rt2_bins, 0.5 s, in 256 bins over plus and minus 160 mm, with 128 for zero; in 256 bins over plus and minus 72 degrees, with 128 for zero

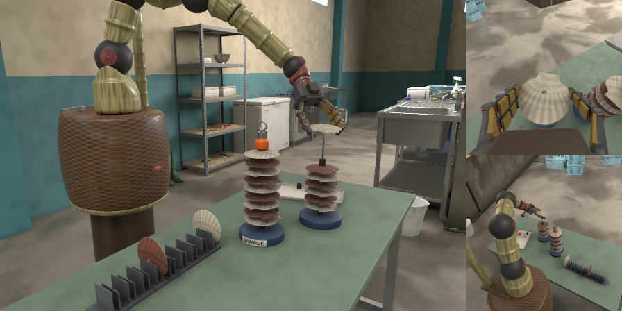R 740 187 314, 53 -47 -71, -65 -76 1, 103. Base. Camera 986 -879 490, -46 85 -24, 88 47 -2

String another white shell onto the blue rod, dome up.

0 128 128 121 128 128 128 73 128 128 128
